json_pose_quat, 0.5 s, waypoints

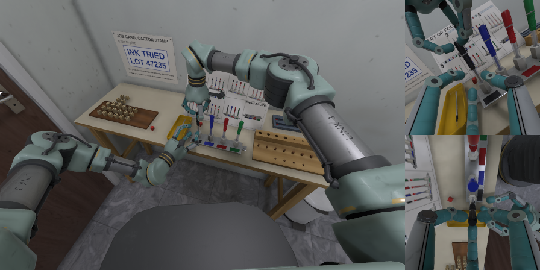R 610 -9 148, 0 0 -100, -65 76 0, 19, tips 0 -18 132, 15 9 132, -15 8 131. L 575 22 83, 82 -57 0, -57 -82 0, 36, tips 0 26 147, 22 -13 147, -22 -13 147. Base. Camera 106 -3 593, 66 -3 -75, -5 -100 0
{"right": {"position": [0.610, -0.009, 0.148], "rotation": [0.001, -0.348, 0.937, -0.002], "gripper": 0.019, "thumb": [0.000, -0.018, 0.132], "index": [0.015, 0.009, 0.132], "middle": [-0.015, 0.008, 0.131]}, "left": {"position": [0.575, 0.022, 0.083], "rotation": [0.212, 0.675, -0.208, 0.675], "gripper": 0.036, "thumb": [0.000, 0.026, 0.147], "index": [0.022, -0.013, 0.147], "middle": [-0.022, -0.013, 0.147]}, "base": [0.000, 0.000, 0.000]}

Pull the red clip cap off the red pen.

{"right": {"position": [0.596, -0.047, 0.188], "gripper": 0.022, "thumb": [0.000, -0.019, 0.133], "index": [0.016, 0.009, 0.133], "middle": [-0.016, 0.009, 0.132]}, "left": {"position": [0.546, -0.063, 0.084], "thumb": [0.000, 0.025, 0.147]}}
